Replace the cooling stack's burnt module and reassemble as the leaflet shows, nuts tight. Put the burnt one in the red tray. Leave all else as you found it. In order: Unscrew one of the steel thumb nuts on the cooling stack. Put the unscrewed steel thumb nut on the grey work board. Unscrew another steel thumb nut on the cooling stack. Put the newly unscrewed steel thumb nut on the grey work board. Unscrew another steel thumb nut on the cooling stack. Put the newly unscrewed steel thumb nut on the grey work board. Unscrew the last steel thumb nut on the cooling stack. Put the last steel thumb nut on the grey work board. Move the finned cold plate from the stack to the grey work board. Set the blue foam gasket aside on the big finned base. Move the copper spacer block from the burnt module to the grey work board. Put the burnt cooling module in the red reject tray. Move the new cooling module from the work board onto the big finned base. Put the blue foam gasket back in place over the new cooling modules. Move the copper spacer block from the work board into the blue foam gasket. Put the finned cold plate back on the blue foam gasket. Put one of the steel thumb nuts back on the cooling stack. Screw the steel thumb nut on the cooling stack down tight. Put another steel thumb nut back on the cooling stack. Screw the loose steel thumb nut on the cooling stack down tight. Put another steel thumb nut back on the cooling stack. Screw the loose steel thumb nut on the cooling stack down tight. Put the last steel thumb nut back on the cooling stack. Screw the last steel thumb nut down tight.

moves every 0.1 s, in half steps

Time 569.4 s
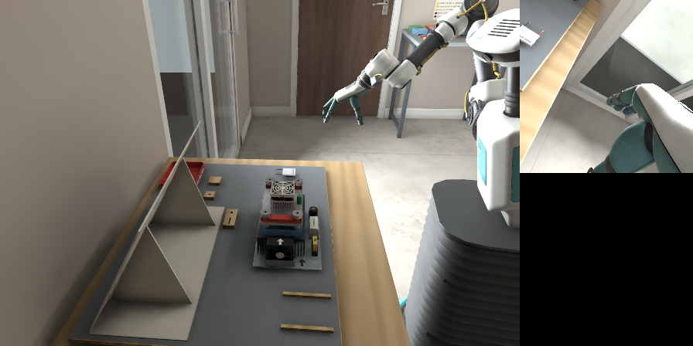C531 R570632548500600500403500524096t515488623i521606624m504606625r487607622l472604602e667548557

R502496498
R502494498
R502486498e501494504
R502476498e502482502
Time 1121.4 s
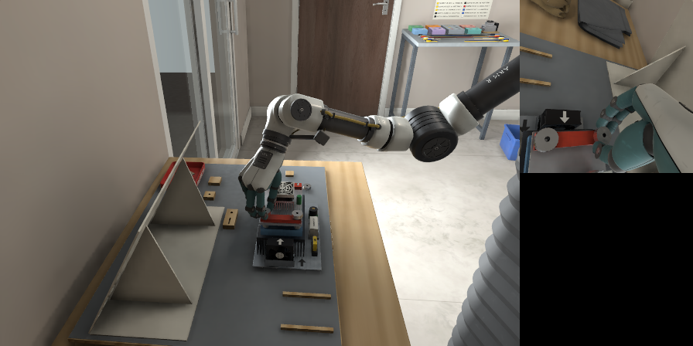C531 R502629419501600500435500424015t515531624i523561624m506562624r489543556l478542551e594593435

R504498497500604500500
R502498498500608500500
R502498498502610500500
R502498498502612500500
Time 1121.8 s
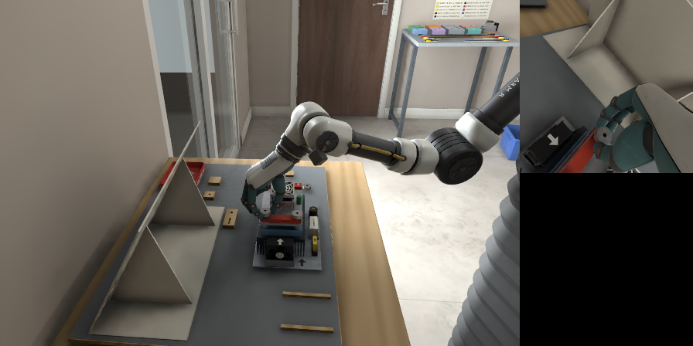C531 R502629418501600499401501489015t513531624i523561624m506563624r489543556l478542551e602601423

R504498497502612500500
R504498497502610500500
R502496498504610499500
R502494498504608499500
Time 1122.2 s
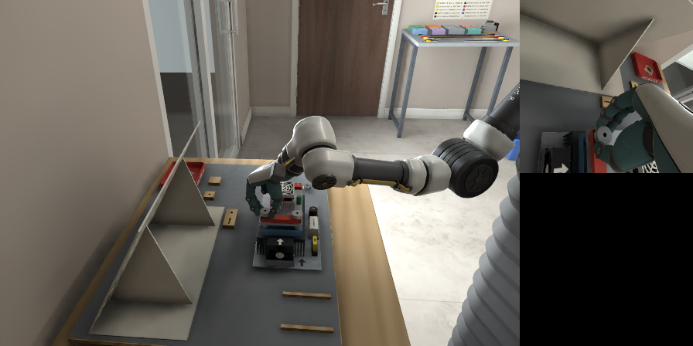C531 R502629418500600499422501563015t513532624i523561624m506563625r489543556l478542551e599597408

R504494497502608500500
R504492497502602500500
R504492497502568500500
hold
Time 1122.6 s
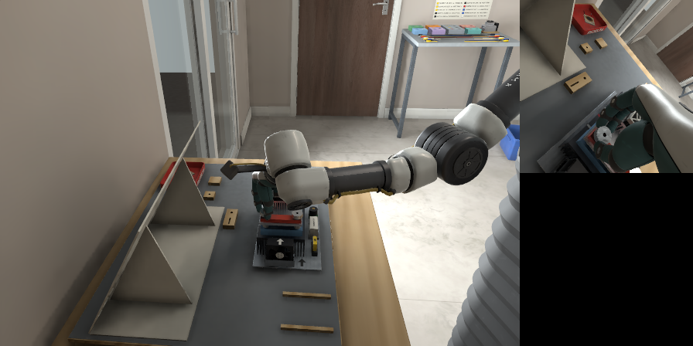C531 R501629418500600500478500597015t513532624i523561624m506563625r489543556l478542551e588585402

hold
R504492497500500500500
Rt502511497
R504494497t502509497i499496499m500494497
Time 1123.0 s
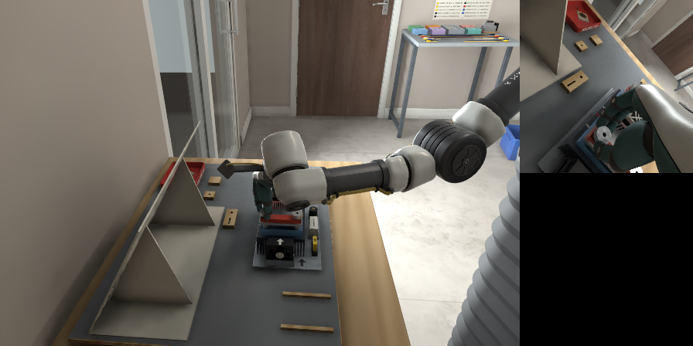C531 R502629418500600500480500598015t514532624i524561625m506563625r489543556l478542551e587584402

Rt501503499i500499500m500498499
R504496497500498500500t500499500i500501500m500501500
R504498499t499498500i500502500m500502500
R504500499500494500500
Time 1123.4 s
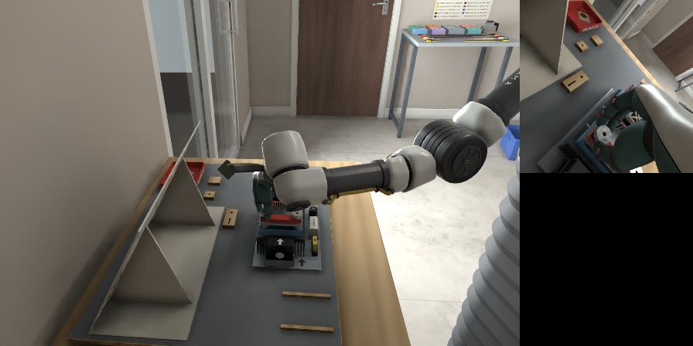C531 R502629418500600500479500598019t514531624i524563625m507565625r489543556l478542551e588584402

R502500500500462500500
R502500500500426500500
R504498501500404500500
R504496501500398500500i500499500m500499500
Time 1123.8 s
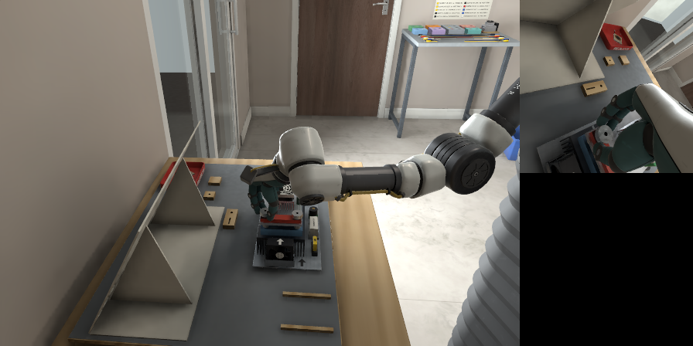C531 R502629418501600500447501585020t514530624i524564625m507566625r489543556l478542551e596594405

R502496500500392502500
R502496498500392502500
R502496498500392500500
R502496500498392500500
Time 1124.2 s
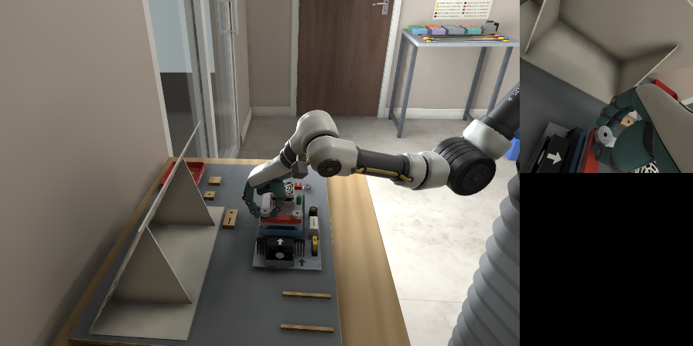C531 R502629418501600501401501514020t513529624i524564625m507565625r489543556l478542551e603601417

R502496500498392500500
R502496498498392500500
R502496498498392500500
R500494498498392500500
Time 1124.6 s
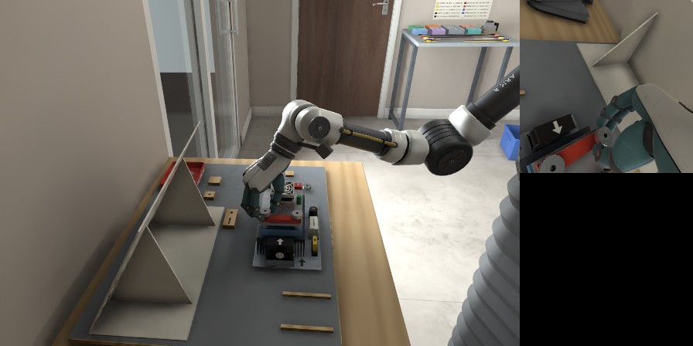C531 R502629418500600501420501440020t514529624i524563625m507565625r489543556l478542551e598597432

R502494498496422499500t500501500
R502494498496464499500
hold
R504494499500500500500
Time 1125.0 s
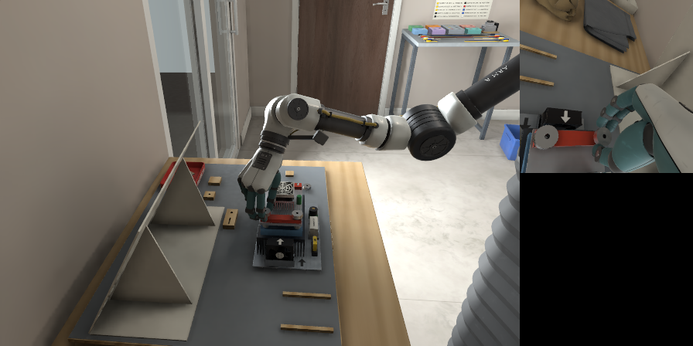C531 R502629418500600500445500416021t514528624i524563625m507565625r489543556l478542551e591591435

Rt500503499
Rt502501500i500499501m500499501r500498505l501498504
R502498500500502500500t501500500i500496500m500496500r501497511l501497509
R502496498500504500500i500496500
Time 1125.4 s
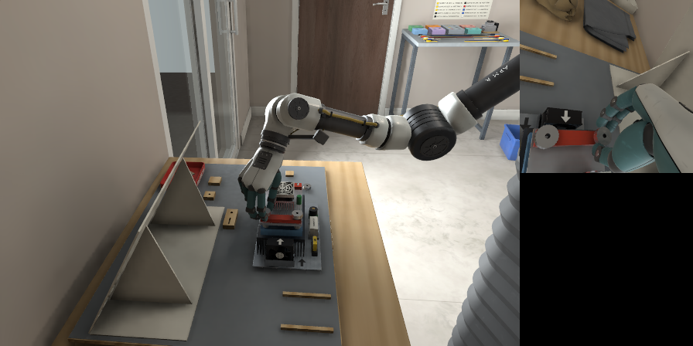C531 R502629418500600500445500417020t514528624i524563626m507565625r490542558l478541553e591591435

R502496498500504500500t501502500i500499500m500499500r500499506
R502496500500506500500t501507499i499498499m499498499r499500500l501500500
R502498500502534500500t501511497i499497498m499497498r500500497l500500497
R502498500502574500500t501508498i499497499m500498499l501500497
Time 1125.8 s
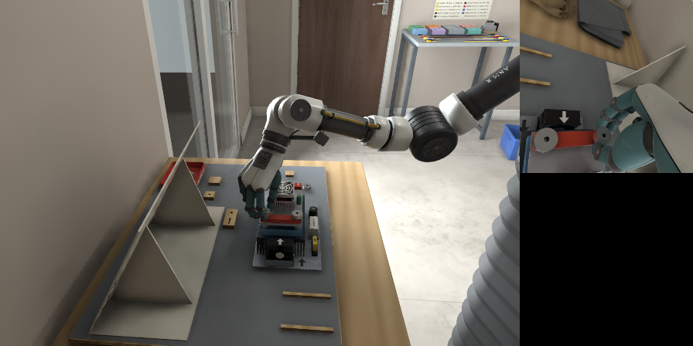C531 R502629419500600500436500423017t515530624i523561625m506562625r490540565l479539558e593592435

R504496497500600500500i499496499m500498499r500500497
R502496498500606502500t501508498i499495499r500500497l501501498
R502496498502608500500t501509497i499494498m500496498l500500498
R502496498502610500500t501511497i499494498m500495498r500500497l500500498
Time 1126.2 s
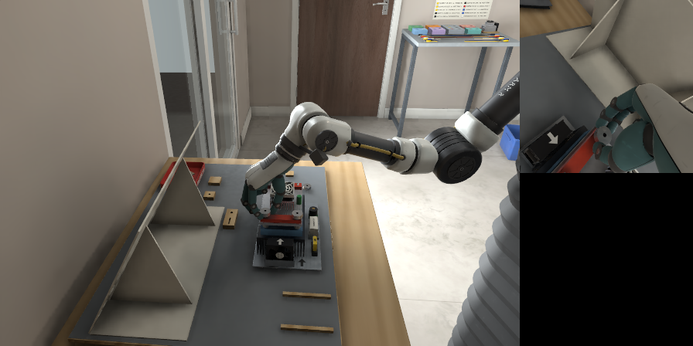C531 R502629418501600499401501486016t514531624i523561625m506562625r490540561l479540555e602600424

R502498498502610500500t502511497i499493498r500500497l500500498
R502496498502608502500l500501498
R502496498502608500500t503511497i499494498r500501497l500501498
R502496498502608500500l500501498
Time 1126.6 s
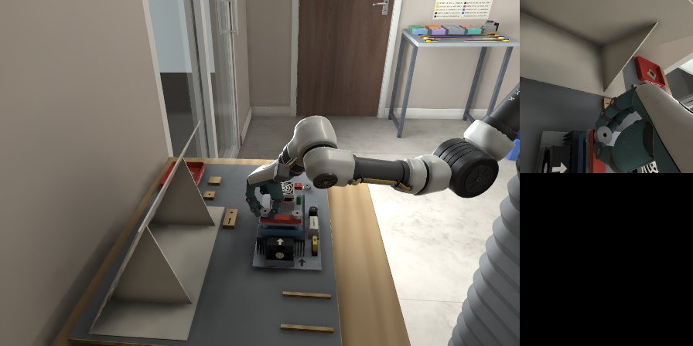C531 R502629418500600499414501551015t514531624i524560625m506562624r490540559l479540553e600598409

R502496498504608499500
R502496498504606499500
R504494497502576500500r499501499l500501499
R504494499502538500500
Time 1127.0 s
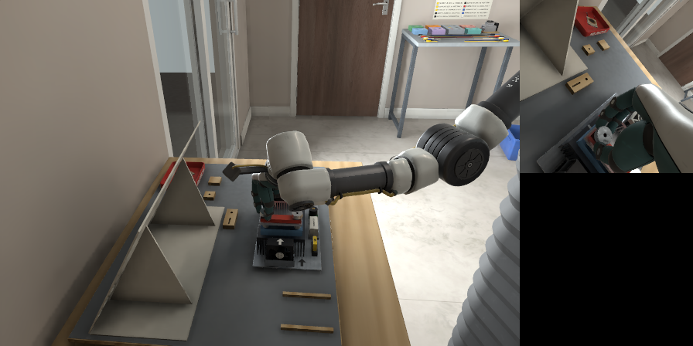C531 R502629418499600500476500597015t514531624i524560625m506562624r490541557l478541551e588585402

hold
Rt503507499i499496499m500497499r500502499
hold
hold
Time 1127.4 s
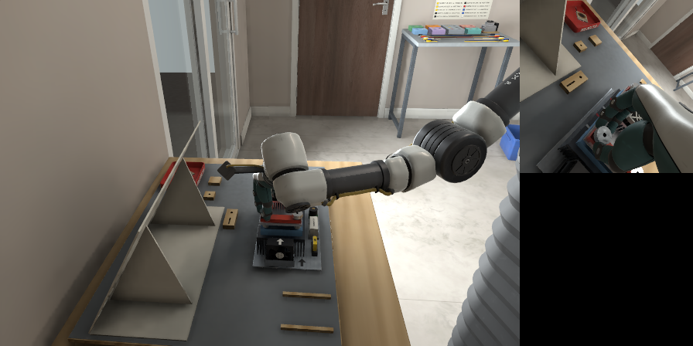C531 R502629419500600501480499598016t514531624i524561625m506562625r490543556l478542551e587584402

R504496497500498500500t501505499i499497499m500498499
R502496498500490500500t500501500i500499500m500499500r500499500
R502496498498458498500t500499500i500501500m500501500
R504496497498424498500t500497500i500502500m500502500
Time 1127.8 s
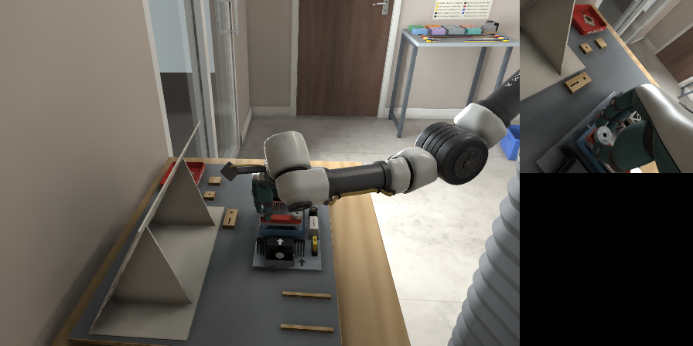C531 R501629418500600500468500595017t514530624i524561626m506563625r490542556l478542551e590587403

R504498499500402500500
R504498499500394502500
R502496500500392502500t500500499
R502496500500392502500t500501500
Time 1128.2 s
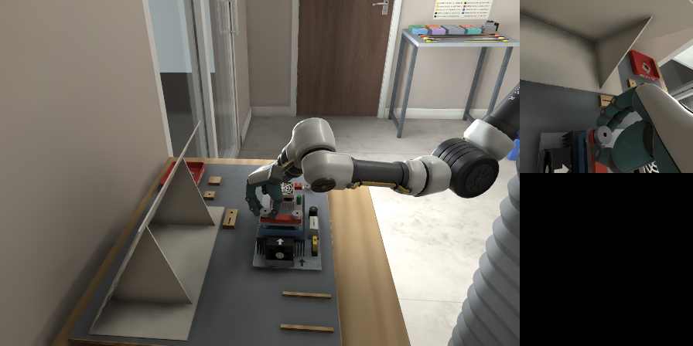C531 R502629418501600500413501549021t514528624i524563625m506565625r490542556l478542551e601599411

R502496500500392500500
R502498498498392500500i500502500r500498502l500499503
R502496498498392500500
R502496500498390500500r500499502l501499502
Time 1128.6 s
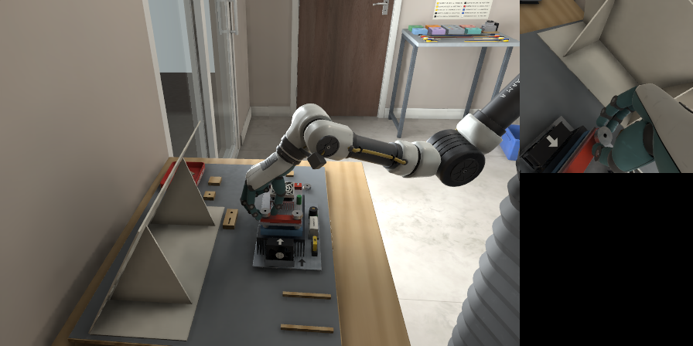C531 R502629418500600501404501474021t514528624i524565625m506565625r490540557l478541553e602600426

R502494500498392498500r500500501l501500501
R502494500498396498500r500501501
R502494498498428500500
R502494498498468500500r500501501
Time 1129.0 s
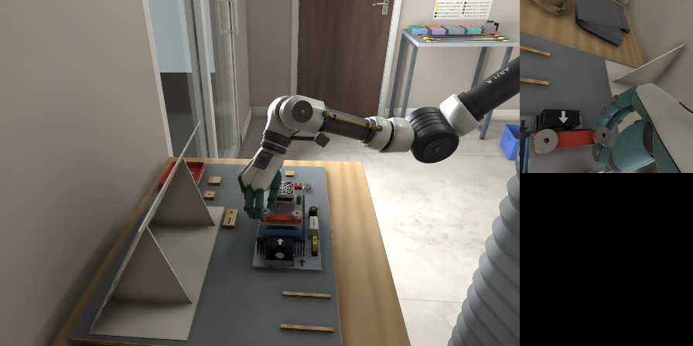C531 R501629419500600501442500419022t514528624i524565625m506565625r490541559l478541554e592591435

R505496497498492498500
R504496499
hold
Rt501504500i500496500m500497501r500499507l500498506
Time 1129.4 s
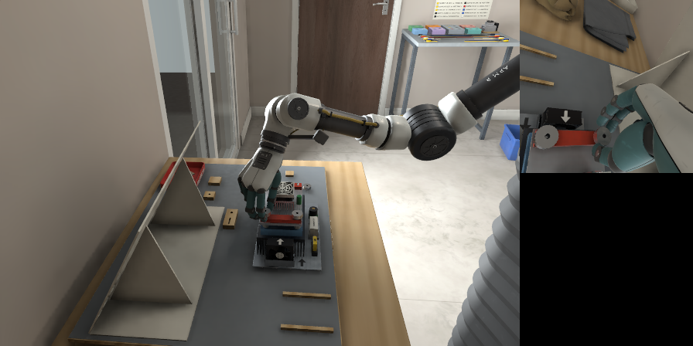C531 R502629418500600500445500417022t514528624i524565625m506565625r490541559l478541554e591591435

R502496500500502500500t501505500i500495500m500496500
R502496500500504500500t501500500i500495500m500496500
R502498498500504500500t501504499i499499499m500500499
R504498497500508500500t501510497i499498498m500498498r500500498l501500498
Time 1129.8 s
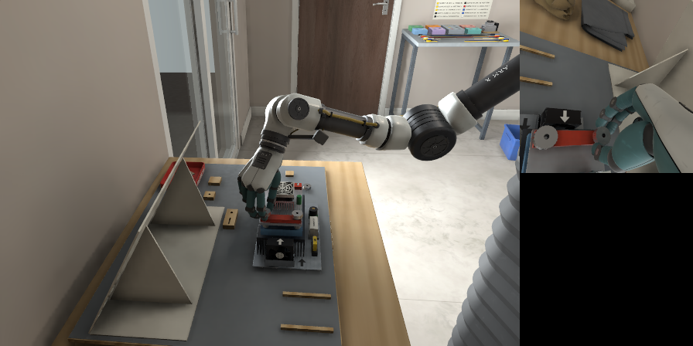C531 R502629418500600500443500418018t515529625i524562626m506562625r490540566l478539560e591591435

R504498497502538500500t501514496i499497498m500497498r500500497
R502496498502578500500t501510497m500497499l501501497
R501496496500600502500t501510497i499496499r500500497l501500497
R501496496500608502500t502511497i499495499m500496499r500500497
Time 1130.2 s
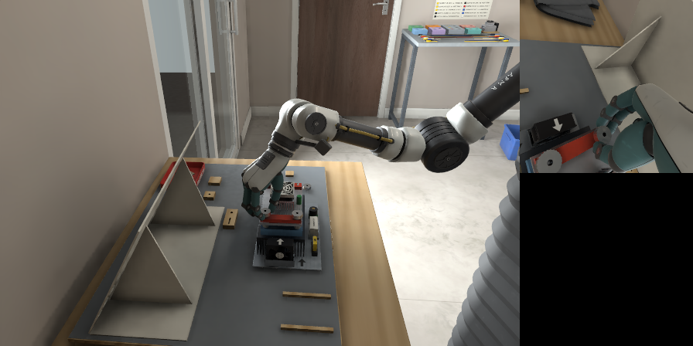C531 R502629419501600500412501452016t514531624i524562625m506562624r490540563l479540557e599598430

R502496498500608500500t502512496m500495498l500500498
R502496498502608500500t503512497i499494499r500500497l500500498
R502496498502608502500t503513497l500500498
R501496496502608502500i499493498r500501497l500501498
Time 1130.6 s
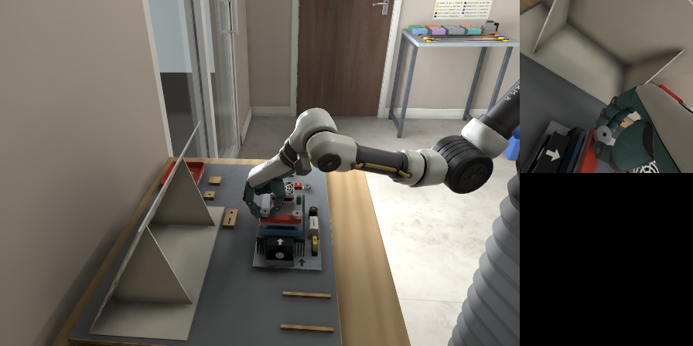C531 R502629419500600499404501526015t514531624i524562625m506561624r491540559l479539554e603600415

R502496498502608500500
R500496498502610500500
R500496498502608500500r499501498l500501498
R502496498502604500500
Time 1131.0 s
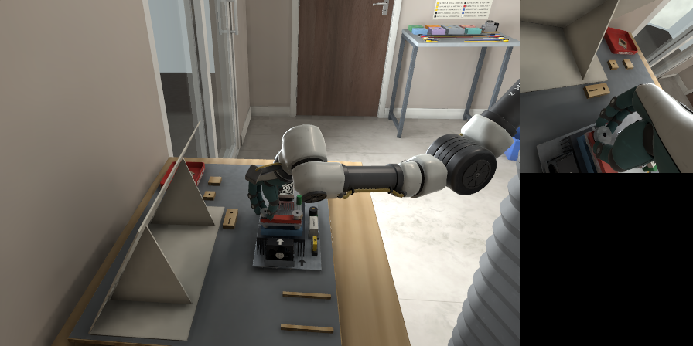C531 R502629418500600499450501586015t514531624i524561625m506562624r490541557l479541552e594592405

R502494498502574500500
R502494498502534500500i499494498r500502499
hold
hold
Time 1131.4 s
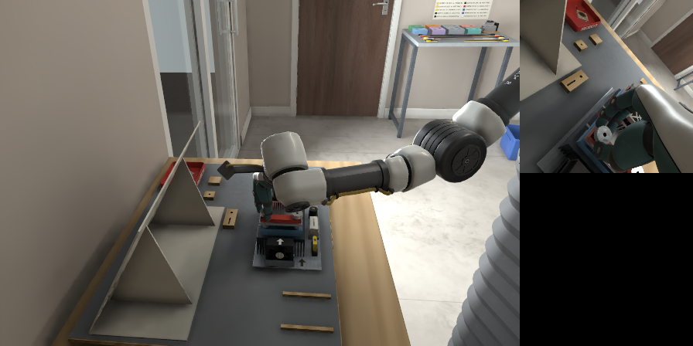C531 R502629418500600500481500598015t514532624i524562625m506562624r490543556l478541551e587584402

R502494500500498500500t504511496i499495498
R502496498500490500500t501505498i499498499m500498499
R502496498500458500500t500499500i500501500m500501500
R502496498500424500500t499497500i500502500m500503500
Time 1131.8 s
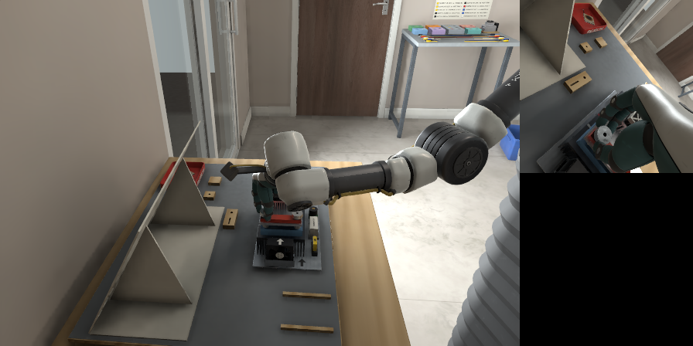C531 R502629418500600500475500597016t514531624i524562625m506562624r490543556l478541551e590587403

R502496500500402500500i500503500
R502496500500396500500t500498500i500502500
R504496499500392502500
R504496499500392502500
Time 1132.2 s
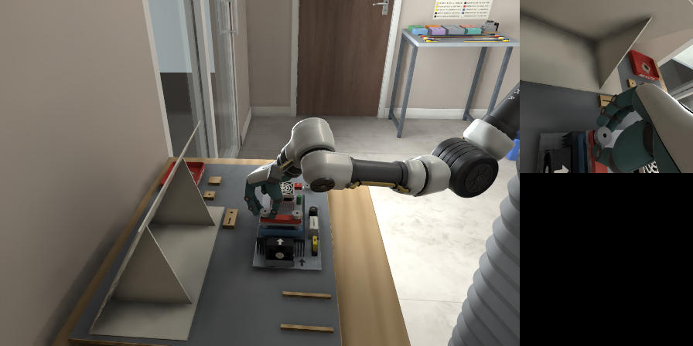C531 R502629418501600500413500550022t514528624i524565625m506565624r490543556l478541551e601599410

R502498500500390500500r500499501l500500501
R502498500498390500500r500500503l500500503
R502496498498392500500t501500500i500501500m500501500r500498505l500499503
R504496497498392500500t501500500
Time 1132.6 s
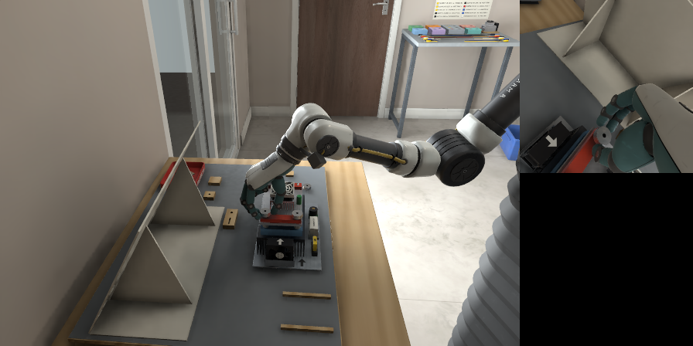C531 R502629418500600501403500474022t514528624i524565625m506565624r490542558l478541553e602600426

R502496498498392498500r500498504l500500502
R502496500498396498500r500500502l500500502
R502494500498426498500r500500502
R504496499498468500500
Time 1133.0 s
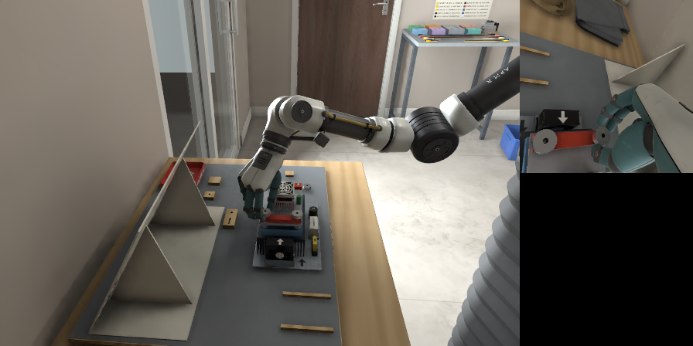C531 R501629419500600501442501419024t515527624i524566625m506566624r490541562l478540555e592591434

hold
R506496499l501499501
Rt500504500i500498501m500498501r500499503l501499504
Rt500505500i500496501m500497501
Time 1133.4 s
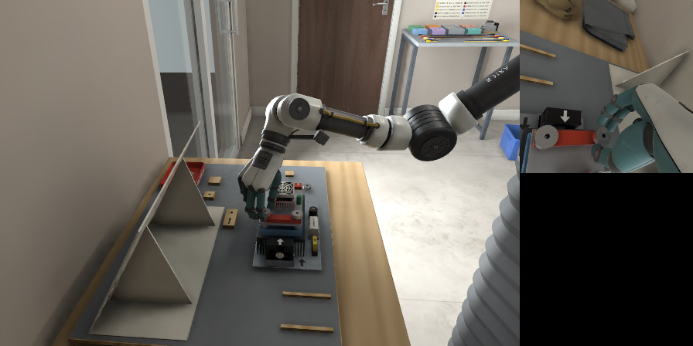C531 R502629418499600500444500417023t515527624i524566625m506566625r490541563l478540556e592591435

R502498498500502498500m500496500
R502496498500504498500t500501500i499498500m500499500
R504496497500508500500t501505499i499498499m500499499l500500499
R504496497500538500500t501510497i499496498m500497498r500500497l500500497
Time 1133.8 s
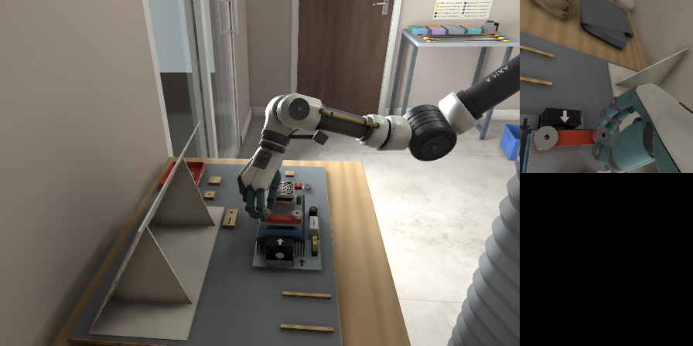C531 R502629419500600500442500419019t515529625i524562626m506563625r490540566l479539559e592591435

R504498497500578500500t501513496i499494498m500496498l501500497
R503496495500600500500t502514496i499494498m500495498r500500497
R501496496500608500500r500500497l501501498
R501496496502608500500i499493498m499494498l500500498
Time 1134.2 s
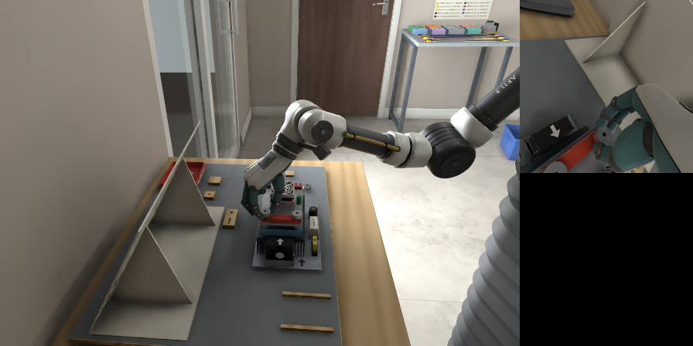C531 R502629419501600499405501469016t514531624i523562625m506562624r490540562l479540556e601599427

R501496496502610502500r500500497l500500498
R502496498502608502500r500500497l500500498
R502496498502608500500
R502496498502610500500t504514496r500501498l500501498
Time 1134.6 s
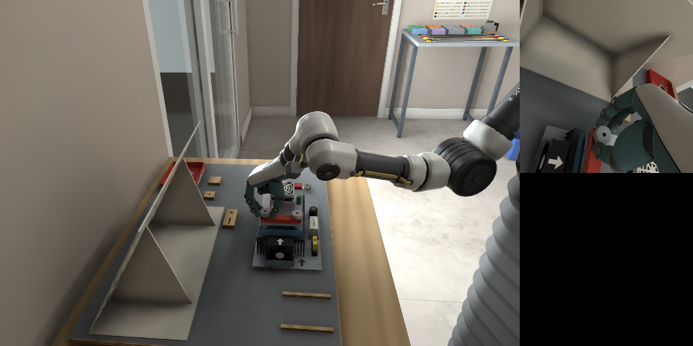C531 R502629419501600499410501544016t514531624i524561625m506562624r490540559l479540554e602599412

R502496498502610500500
R502496498504606499500
R502496498504604499500r499501499l500501499
R502494498502574500500
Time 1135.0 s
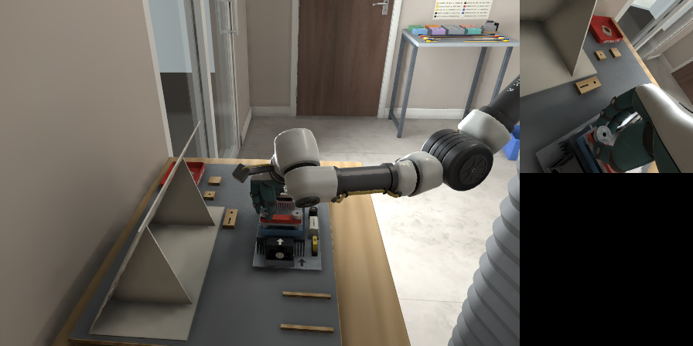C531 R502629418500600500466500594016t514531624i524561625m506562624r490541558l479541552e590588403

R502494498502534500500
R504494499r500501499l500500499
hold
Rt503510497i499495498m500496498l500500499
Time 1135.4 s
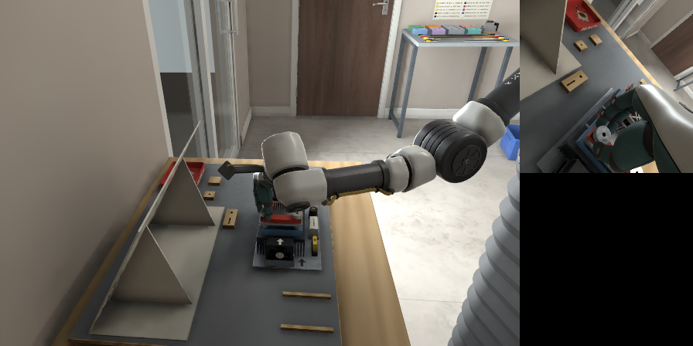C531 R502629418500600500480500598016t515531624i524562625m506561624r490542556l478541551e587584402

Rt501505499i500498499m500498499
R502496498500496500500t499500500i500501500m500501500r500499501l500500501
R502496498498468500500t499497500i500502500m500503500
R502496498498432500500i500502500
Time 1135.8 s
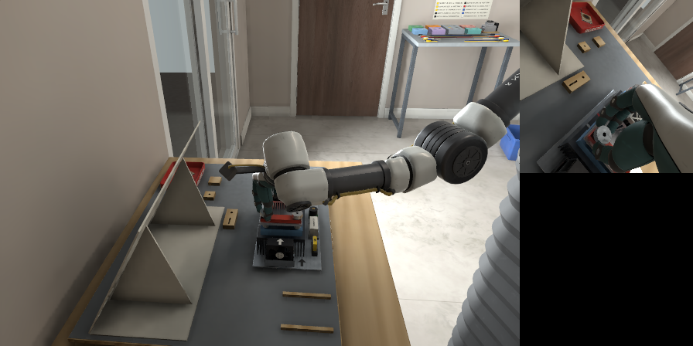C531 R502629418500600500471500596019t514530624i524563625m505563625r490541557l478541552e589586402

R504496499500408500500t500498500
R504496499500396500500
R502496500500394500500
R502498500500392502500i500501500
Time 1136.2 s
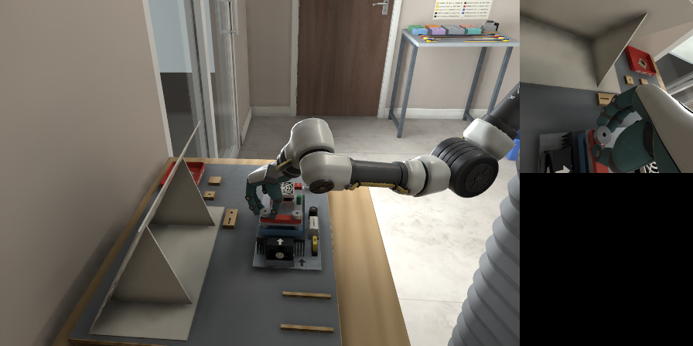C531 R502629418501600500416501554022t514528624i524565625m506565624r490541557l478541552e600598410

R502498500498392502500t501500500r500499503l500500501
R502498500498394500500m501501501r500499506l501497503
R502496498498392500500i500501500l501499503
R504496497498392500500l501497504
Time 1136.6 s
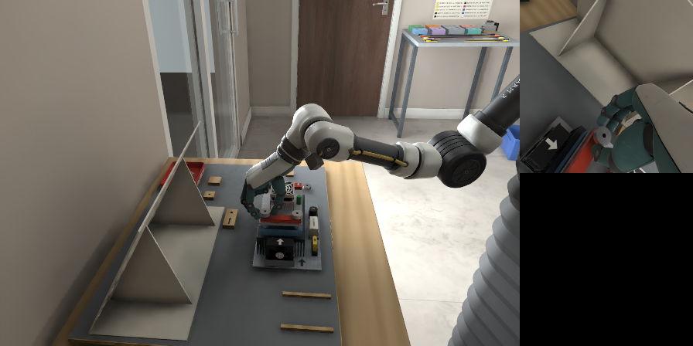C531 R502629418501600500402501480023t515528624i524566625m506566625r490540562l478539554e602600425

R504496499498392500500r500500502
R502496500498392498500r500500502l501499503
R502496500498414498500r500500502
R502494498498456500500
